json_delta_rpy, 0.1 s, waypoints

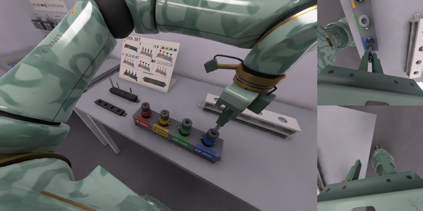R 314 -403 1053, 0 0 -100, -92 -40 0, 55. L 407 -37 1070, 0 0 -100, 90 -43 0, 11. Base. Head 28 46. Camera 163 38 1311, 61 33 -72, 48 -88 0

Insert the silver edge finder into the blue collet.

{"right": {"position": {"x": -0.4, "y": 0.8, "z": 0.6}, "rotation": {"roll": 0.3, "pitch": -0.4, "yaw": 0.1}}, "left": {"position": {"x": -1.8, "y": -1.0, "z": -12.0}, "grip": 0.00}, "base": {"forward": -0.1, "left": -0.2, "turn_left": 0.0}, "head": {"pan": -0.2, "tilt": 0.0}}
